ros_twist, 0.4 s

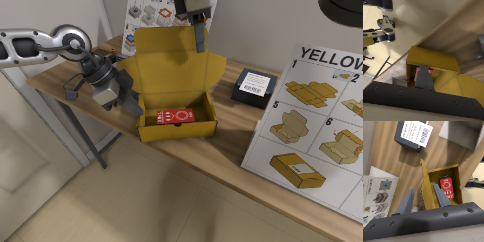R 574 -66 221, 9 -17 -98, -99 -6 -8, 50. L 464 102 82, 3 -44 -90, 100 6 0, 0. Base. Head -2 47. Camera 119 -3 407, 68 -3 -73, -4 -100 0

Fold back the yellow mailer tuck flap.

right_twist: {linear: {x: 0.000, y: 0.006, z: 0.000}, angular: {x: -0.01, y: -0.01, z: 0.00}}
right_gripper: {position: 0.000}
left_twist: {linear: {x: 0.000, y: 0.000, z: 0.000}, angular: {x: 0.00, y: 0.00, z: 0.00}}
left_gripper: {position: 0.000}
cmd_vel: {linear: {x: 0.000, y: 0.000}, angular: {z: 0.000}}
head: {pan: 0.00, tilt: 0.00}
